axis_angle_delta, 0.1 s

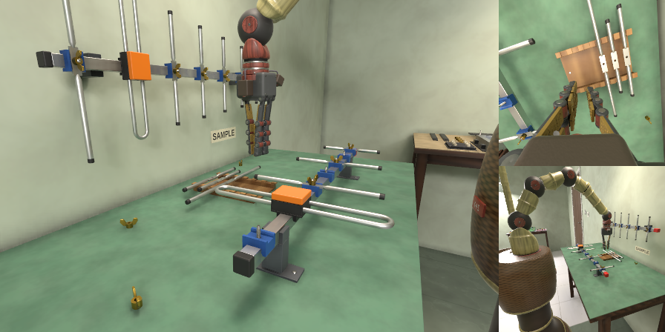R 685 36 117, -1 -1 -100, 94 -35 -1, 18. Base. Camera 427 668 246, 39 -88 -26, -92 -40 0

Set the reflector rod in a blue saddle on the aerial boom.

position: 5.1 1.7 -2.8; rotation: 0.05 -0.06 1.00 10.5
base: 0.0 0.0 0.0
